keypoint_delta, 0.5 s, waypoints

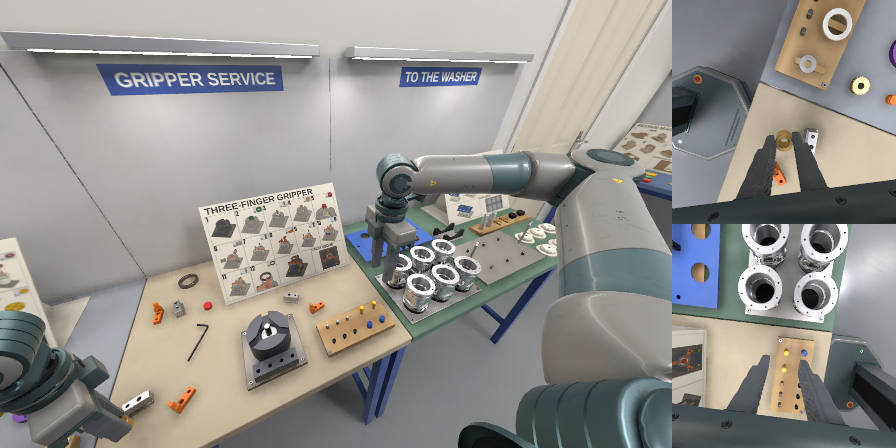R 119 427 413, 1 100 0, 39 0 -92, 43. L -392 521 129, 0 100 1, -81 0 58, 25. Base. Camera 589, 0 56 83, 100 0 0

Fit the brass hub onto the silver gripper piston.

R501501501500500500500500500 L655440622505501495495501502 B500500500
